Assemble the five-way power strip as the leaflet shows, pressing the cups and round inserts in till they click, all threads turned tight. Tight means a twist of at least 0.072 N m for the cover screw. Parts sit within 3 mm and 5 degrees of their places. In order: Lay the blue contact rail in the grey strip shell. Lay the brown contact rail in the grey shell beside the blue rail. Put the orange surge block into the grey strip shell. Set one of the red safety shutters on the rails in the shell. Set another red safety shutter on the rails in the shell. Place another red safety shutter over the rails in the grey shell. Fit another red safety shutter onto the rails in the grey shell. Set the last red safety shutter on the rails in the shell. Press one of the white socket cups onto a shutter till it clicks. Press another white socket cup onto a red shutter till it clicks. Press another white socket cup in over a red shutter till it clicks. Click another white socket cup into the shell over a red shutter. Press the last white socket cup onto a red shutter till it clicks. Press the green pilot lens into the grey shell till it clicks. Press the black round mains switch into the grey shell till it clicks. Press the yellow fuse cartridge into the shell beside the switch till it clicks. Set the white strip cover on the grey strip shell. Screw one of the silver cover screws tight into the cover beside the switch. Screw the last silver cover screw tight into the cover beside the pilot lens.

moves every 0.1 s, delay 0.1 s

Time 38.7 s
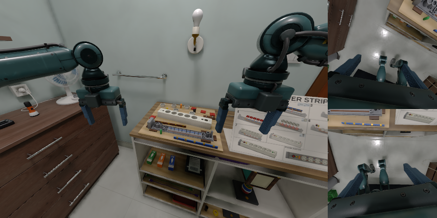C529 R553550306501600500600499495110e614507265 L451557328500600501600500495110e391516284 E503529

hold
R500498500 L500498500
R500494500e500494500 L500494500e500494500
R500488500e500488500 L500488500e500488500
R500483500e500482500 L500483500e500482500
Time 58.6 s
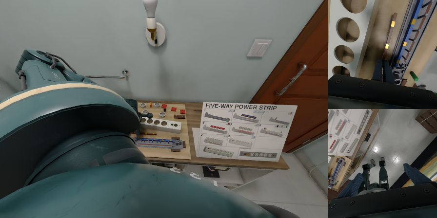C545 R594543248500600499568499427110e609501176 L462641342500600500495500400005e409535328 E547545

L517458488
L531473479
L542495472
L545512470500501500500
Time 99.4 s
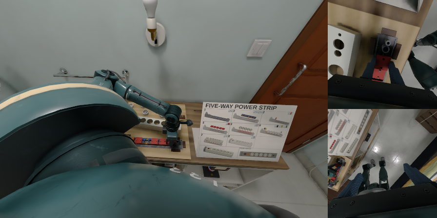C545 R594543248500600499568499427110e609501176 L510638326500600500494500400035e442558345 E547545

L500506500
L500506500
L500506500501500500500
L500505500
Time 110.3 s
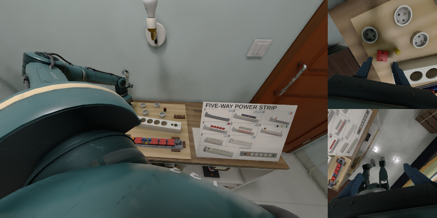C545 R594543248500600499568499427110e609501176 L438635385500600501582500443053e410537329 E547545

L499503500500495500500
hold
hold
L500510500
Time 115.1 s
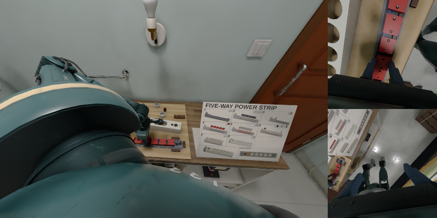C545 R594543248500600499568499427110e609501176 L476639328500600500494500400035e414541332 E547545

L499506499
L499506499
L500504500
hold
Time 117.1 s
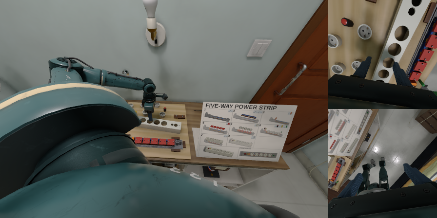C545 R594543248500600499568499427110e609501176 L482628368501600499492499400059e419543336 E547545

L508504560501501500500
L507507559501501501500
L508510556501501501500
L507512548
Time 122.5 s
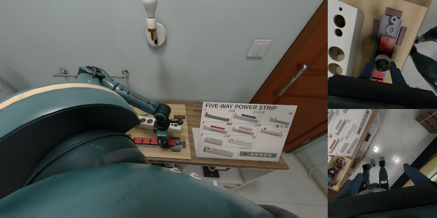C545 R594543248500600499568499427110e609501176 L499637327500600500494500400041e431553342 E547545

L500504500
L500503500
L500502500
hold
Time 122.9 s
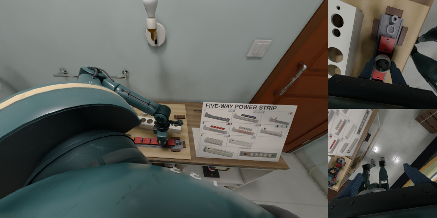C545 R594543248500600499568499427110e609501176 L499638327500600500494500400041e432553342 E547545

hold
L500507500
L500511500
L499512500
hold
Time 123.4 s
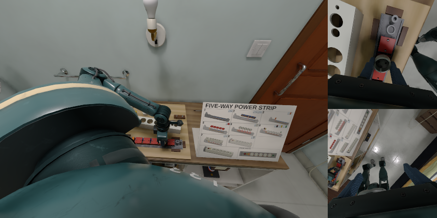C544 R594544249500600500568499427110e609501177 L499639327500600501494501400041e432554343 E547545

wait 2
L499506500
L499502500
L500501500
hold
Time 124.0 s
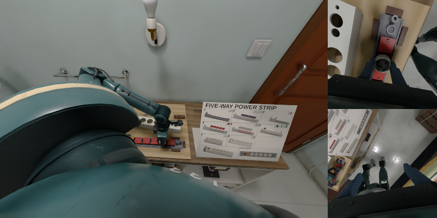C545 R594544248500600499568499427110e609501176 L499638327500600500494500400041e431553342 E547545

hold
hold
L500501500500500500510
hold
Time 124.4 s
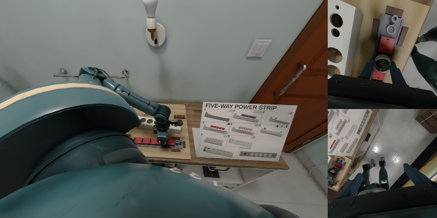C545 R594543248500600499568499427110e609501176 L499638327500600500494500400041e432553342 E547545

hold
hold
L500498500500500500508
L500489500
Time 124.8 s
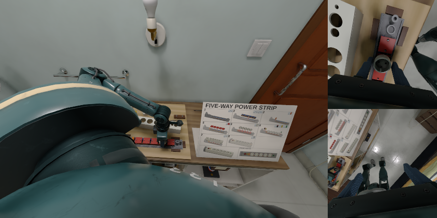C545 R594543248500600499568499427110e609501176 L499639327500600500494500400055e432554342 E547545

L500479503500499500500
L500475516500497500500
L499477531500495500500
L499486543500493500500
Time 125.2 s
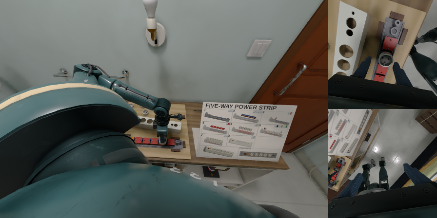C545 R594543249500600499568499427110e609501177 L499630331500600500497500400059e429550342 E547545

L499494550500492500500
L499499553500491500500
L499502554500491500500
L500505553500491500500
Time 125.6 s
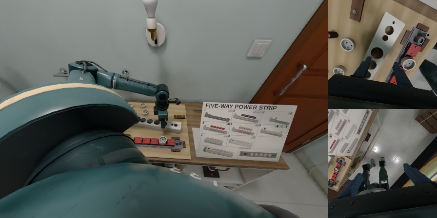C545 R594543248500600499568499427110e609501176 L498627353500600500509500400059e428548341 E547545

L500508551501491500500
L499511547501492500500
L499514541501493500500
L499515530501495500500
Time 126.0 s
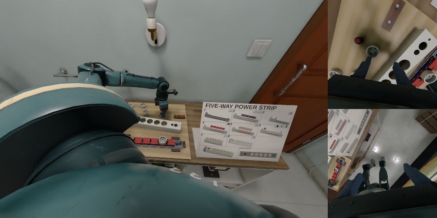C545 R594543248500600499568499427110e609501176 L498631374500600500522500402059e433550343 E547545

L500514517e511503504
L500509507500499500500
L500503502
hold
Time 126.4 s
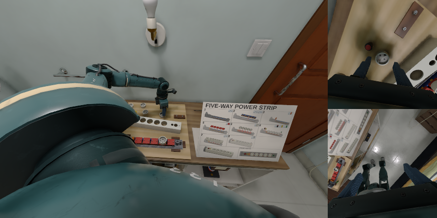C545 R594543248500600499568499427110e609501176 L498636381501600500525500403059e438552345 E547545

hold
L499509500
L499518500
L500520500
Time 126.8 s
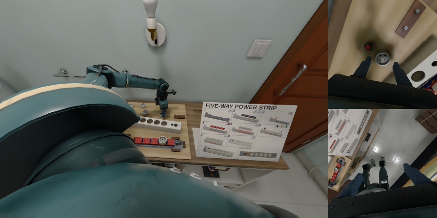C545 R594543248500600499568499427110e609501177 L498638381500600500525500403059e438553345 E547545

L501517500
L500511500
hold
L500501500
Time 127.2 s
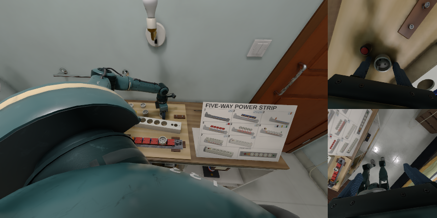C545 R594543248500600499568499427110e609501176 L498644380500600500525500403059e440556345 E547545

L500500500500500500460
L500500500500500500460
L500500500500500500460
L500500500500500500460
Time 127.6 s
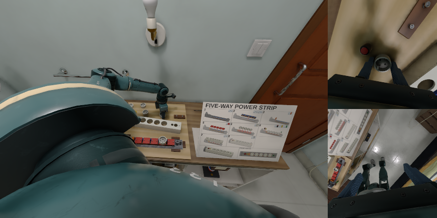C545 R594543248500600499568499427110e609501176 L498645380500600500525500403042e440556345 E547545

L500500500500500500490
L500500500500500500490
L500500500500500500490
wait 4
L501488498
L501475495
L504466483500498500500
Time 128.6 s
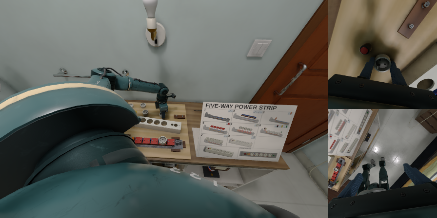C545 R594543248500600499568499427110e609501176 L498643380500600500525500403041e440555345 E547545

L507465470500496500500
L510470457500494500500
L511479450500493500500
L512488445499493501500
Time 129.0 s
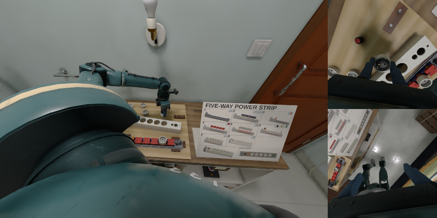C545 R594543248500600499568499427110e609501176 L501629368501600501530501405041e433550344 E547545

L513495444499493500500
L513501444499493500500
L512505444499493500500e512507504
L511511448500493500500e517510505
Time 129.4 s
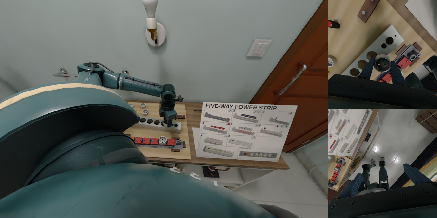C545 R594543248500600499568499427110e609501176 L506626345500600501540501408041e433551344 E547545

L511517455500494500500
L506521473
L502521488
L500514497
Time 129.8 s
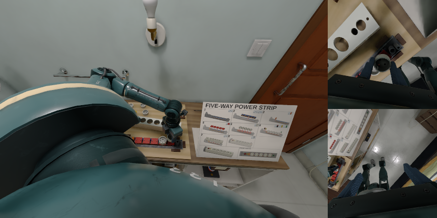C545 R594543249500600499568499427110e609501177 L510632326500600501547501412041e440556345 E547545

L500505500500499500500
hold
hold
L500501501
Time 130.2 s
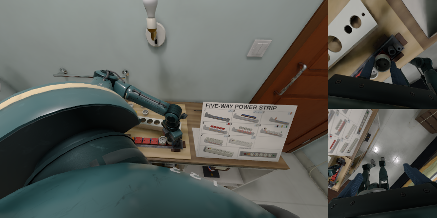C545 R594543248500600499568499427110e609501176 L510636326500600501548501412041e441558345 E547545

L501503501
L501504500
L500503500
L500502500
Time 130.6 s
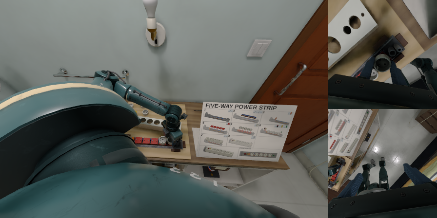C545 R594543248500600499568499427110e609501176 L510637326500600501548501412041e442558345 E547545

L500502500
L500502500
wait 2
L500506500
L500511500
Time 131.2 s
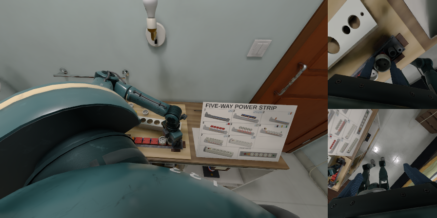C545 R594543248500600499568499427110e609501176 L510638326500600501548501412041e442558345 E547545

L499512500
L499512500
hold
hold
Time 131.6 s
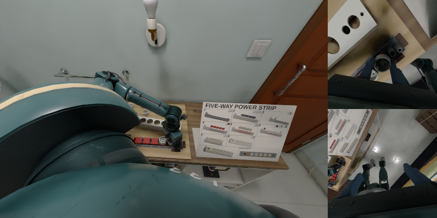C544 R594544249500600500568499427110e609501177 L511638326500600501548501412041e442559345 E547545

L499506500
L499502500
L499501500
hold
hold
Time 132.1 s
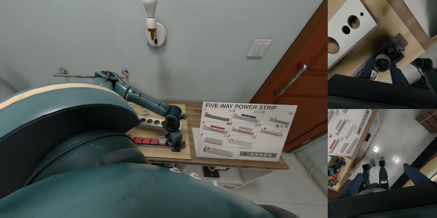C545 R594543248500600499568499427110e609501176 L510638326500600501548500412041e442559345 E547545

hold
L500501500500500500510
hold
hold
hold
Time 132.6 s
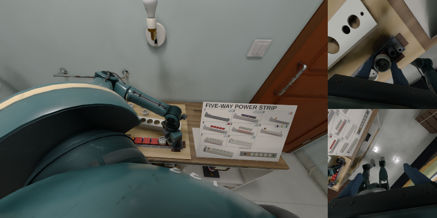C545 R594543248500600499568499427110e609501176 L510638326500600501548500412051e442559345 E547545

L500499500
L500492500
L500485500
L500487500
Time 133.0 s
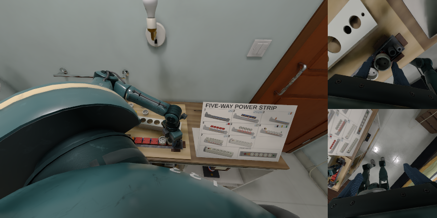C545 R594543248500600499568499427110e609501176 L510636326500600501548501412051e441558345 E547545

L501493500
hold
hold
L500500500500500500478
hold
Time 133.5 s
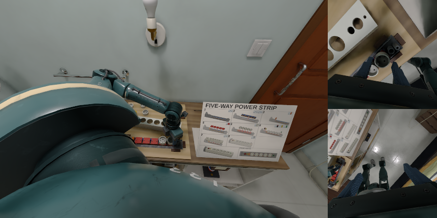C545 R594543248500600499568499427110e609501176 L510633326500600501548501412051e441557345 E547545

hold
hold
hold
hold
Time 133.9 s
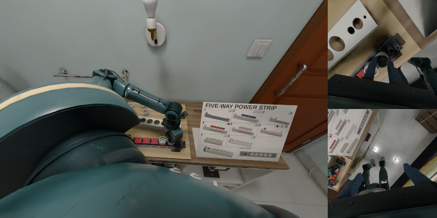C545 R594543248500600499568499427110e609501176 L510633326500600501548501412029e441557345 E547545

L500501500
L500503500
L500506500
L500510500
L500512500
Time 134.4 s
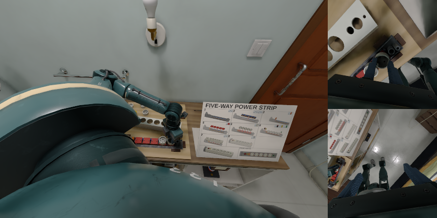C545 R594543248500600499568499427110e609501176 L510634326500600501548501412029e441557345 E547545

L499512500
L499512500
hold
hold
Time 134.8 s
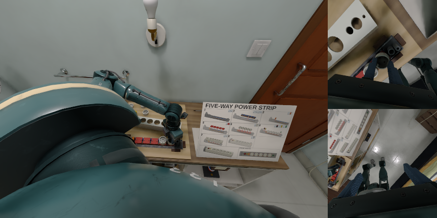C544 R594544249500600500568499427110e609501177 L511635326501600501548501412029e441558345 E547545

L499513500
L499515500
hold
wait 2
L500501501
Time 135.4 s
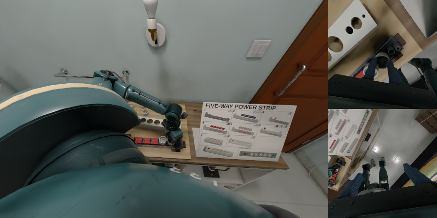C544 R594544249500600500568500427110e609501177 L511635326500600501548501412029e441558346 E547545

L497489504499500500530
L488482520
L476482536500501500500
L470489547500502500500
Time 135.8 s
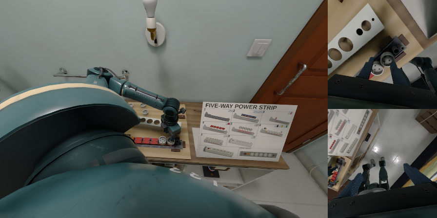C545 R594543249500600499568499427110e609501177 L507630331500600500548500412049e437555345 E547545

L468495552500502500500
L468499552
L467501552500501500500
L467503551500502500500
